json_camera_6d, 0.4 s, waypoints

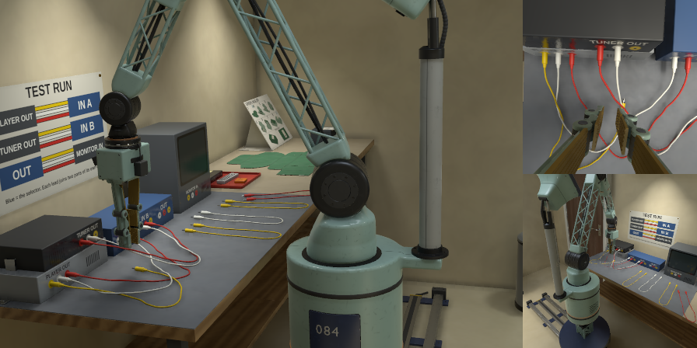R -342 162 1693, 2 97 24, 42 -23 88, 26. Base. Camera 1434, -5 -97 -23
{"arm": {"position": [-0.342, 0.162, 1.693], "rotation": [-0.908, -0.087, 0.411, 0.419, -0.226, 0.879], "gripper": 0.026}, "base": [0.000, 0.000, 0.000]}

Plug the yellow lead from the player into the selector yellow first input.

{"arm": {"position": [-0.345, 0.197, 1.687], "rotation": [-0.896, -0.091, 0.434, 0.443, -0.225, 0.868], "gripper": 0.020}, "base": [0.000, 0.000, 0.000]}
